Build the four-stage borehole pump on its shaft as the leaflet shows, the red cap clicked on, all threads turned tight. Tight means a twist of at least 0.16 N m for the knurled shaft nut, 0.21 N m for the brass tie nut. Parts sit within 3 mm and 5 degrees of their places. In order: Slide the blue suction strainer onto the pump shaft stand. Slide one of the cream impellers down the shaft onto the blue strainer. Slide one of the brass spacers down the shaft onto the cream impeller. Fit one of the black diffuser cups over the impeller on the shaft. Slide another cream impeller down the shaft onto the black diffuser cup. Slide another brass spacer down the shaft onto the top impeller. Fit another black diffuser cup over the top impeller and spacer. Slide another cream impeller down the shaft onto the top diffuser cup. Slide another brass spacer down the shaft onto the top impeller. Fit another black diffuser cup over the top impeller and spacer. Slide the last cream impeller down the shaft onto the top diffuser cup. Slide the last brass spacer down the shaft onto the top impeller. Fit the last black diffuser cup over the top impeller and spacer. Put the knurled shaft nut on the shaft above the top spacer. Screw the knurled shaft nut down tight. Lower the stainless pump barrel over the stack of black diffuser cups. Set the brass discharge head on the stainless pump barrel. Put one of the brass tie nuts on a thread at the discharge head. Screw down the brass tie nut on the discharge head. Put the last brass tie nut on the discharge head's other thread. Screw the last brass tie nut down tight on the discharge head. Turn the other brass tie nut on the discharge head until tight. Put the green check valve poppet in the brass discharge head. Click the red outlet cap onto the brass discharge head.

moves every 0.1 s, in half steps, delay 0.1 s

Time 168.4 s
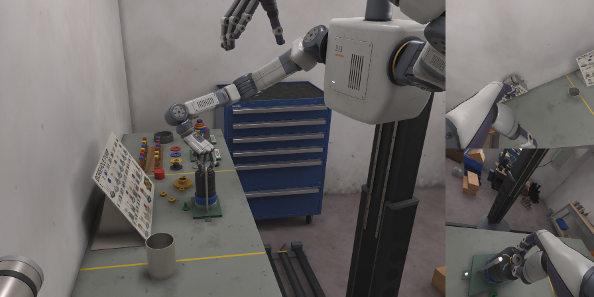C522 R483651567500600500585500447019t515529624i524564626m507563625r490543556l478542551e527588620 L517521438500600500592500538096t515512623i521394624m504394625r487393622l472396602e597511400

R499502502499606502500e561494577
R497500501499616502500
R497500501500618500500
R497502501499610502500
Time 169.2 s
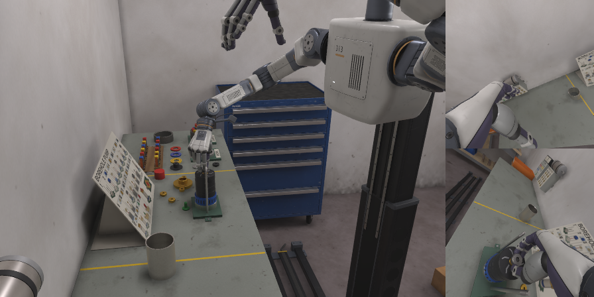C522 R483651567500600501459501409019t515529624i524563625m507563625r490543556l478542551e551584644 L518521438500600500592500538096t515512623i521394624m504394625r487393622l472396602e597511400

R498502499500600500500e588602458
R497502501502606501500
R497502501502614501500
R497502503502618501500
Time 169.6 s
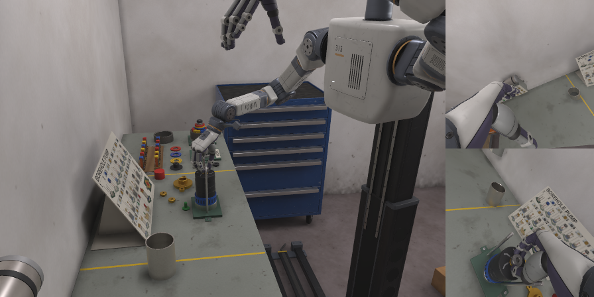C522 R483651567500600500410500455019t515528624i524563625m507563625r490543556l478542551e567604632 L518521438500600500592500538096t515512623i521394624m504394625r487393622l472396602e597511400

R498502504500622500500
R499502502500622500500
R499502502503608499500
R498500499503586497500t501511498i500496499
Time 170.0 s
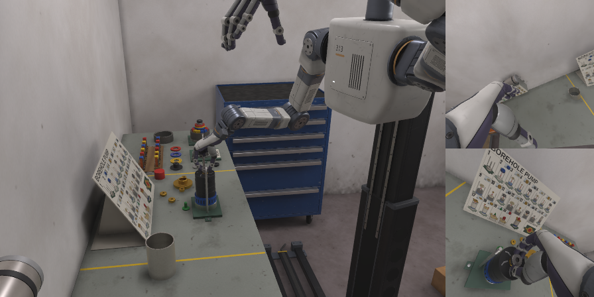C522 R483651567499600498407500536019t515528624i524562625m507562625r490543556l478542551e573621605 L518521438500600500592500538096t515512623i521394624m504394625r487393622l472396602e597511400

R498500499503554497500t500505499i500498499m500499499
Rt500500499i500501500m500501500
Rt501498500i500503500m500503500
R500502500t501497499i500506500m500505500
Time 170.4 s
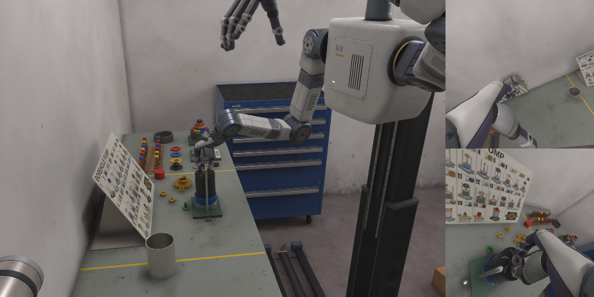C522 R483651568499600500423500563022t515525624i524563625m507563625r490543556l478542551e571623596 L517521438500600500592500538096t515512623i521394624m504394625r487393622l472396602e597511400

Rt500495500i500508500m500508500r500498502l500499501
Rr500498506l501498505
Rt500499500r500500505l500498504
Rt500501500r500499503l500500504
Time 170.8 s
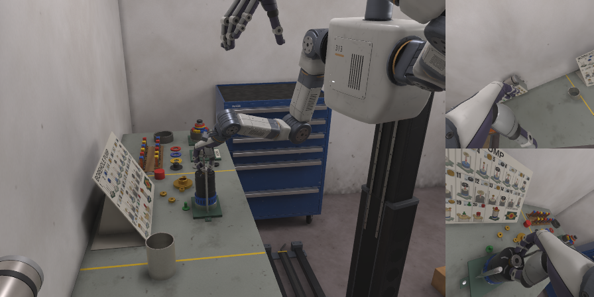C522 R483651568500600500422500563035t515520624i524571625m507570625r490541560l479540554e571623596 L517521438500600500592500538096t515512623i521394624m504394625r487393622l472396602e597511400

R500500500500498500500r500500502l500499504
R500500500500482500500t500501500r500500502l501499504
R501498498500458500500r500500502
R501498498500426500500r500500502e509472594
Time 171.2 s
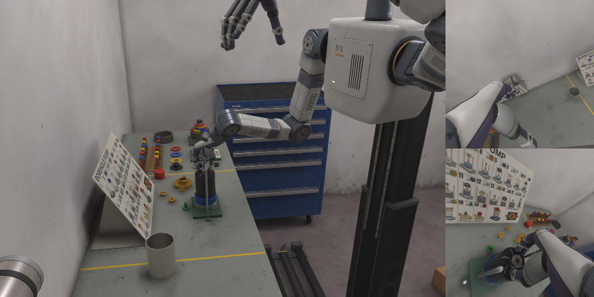C522 R483651567500600501418500557034t515522624i524571625m507571625r490541563l479539558e572623600 L517521438500600500592500538096t515512623i521394624m504394625r487393622l472396602e597511400

R500498500498398499500r500500502l500500501
R499500502498384499500r500500502
R499500502498380499500
R500498500497382501500
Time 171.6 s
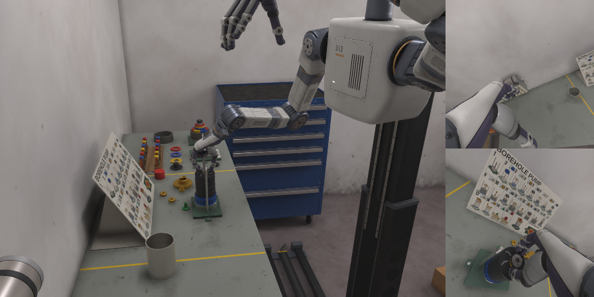C522 R483651567500600501400500490034t515522624i524571625m507571625r490541565l479539560e569610626 L518521438500600500592500538096t515512623i521394624m504394625r487393622l472396602e597511400

R501498498498386499500
R498498499498394499500r500500501
R497498501498400499500
R497498503496404498500
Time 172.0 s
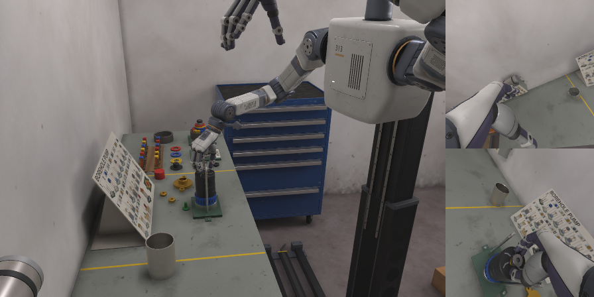C522 R483651567500600501436501423034t515522624i524571625m507571625r490540566l479539560e555589642 L517521438500600500592500538096t515512623i521394624m504394625r487393622l472396602e597511400

R497498501496404498500
R497498501498402499500
R501500498498396499500t500504500i500496500m500496500
R499500497498386499500
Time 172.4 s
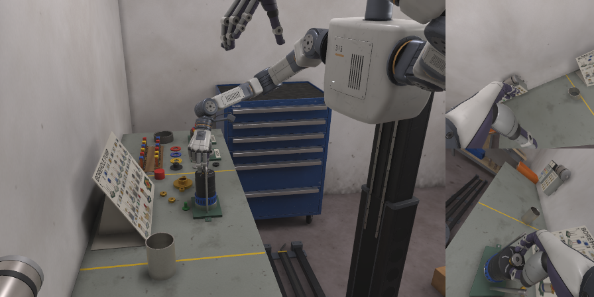C522 R483651568500600501498501400034t515522624i524571625m507571625r490541566l479539560e543588636 L517521438500600500592500538096t515512623i521394624m504394625r487393622l472396602e597511400

R499500497498392499500t500504500i500496500m500496500
R502500496500410500500t500504500i500495500m500500501
R503500499502440501500i499500500m500502501
R502498501502472501500t500504500i500501500
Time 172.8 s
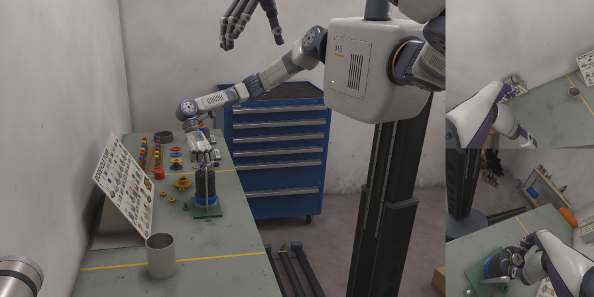C522 R483651567500600499561499421024t516527624i524566626m506566625r490541566l479539560e532590625 L517521438500600500592500538096t515512623i521394624m504394625r487393622l472396602e597511400

R501500503502506501500t499504500m500501500
R501500503500538500500t500501500i500498500m500498500
R499502502500568500500t500505498i499495499m500496498r500500498l500501499
R500502500500596500500t501509497i499494499m500494498r500500497l501500497
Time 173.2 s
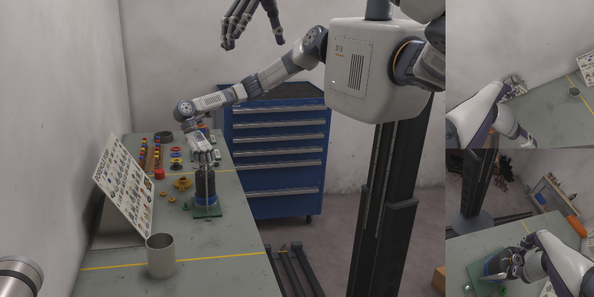C522 R483651567500600500553500415023t515529624i524567626m506567625r490541566l479539560e536590629 L517521438500600500592500538096t515512623i521394624m504394625r487393622l472396602e597511400

R500500500500612500500t501509497i499494498l501501497
R501498498500614500500r500500497
R501498498500610500500t502508498i499494499m499496499r500500497l501500498e567494547
R499498497499602502500l500500498e571520523
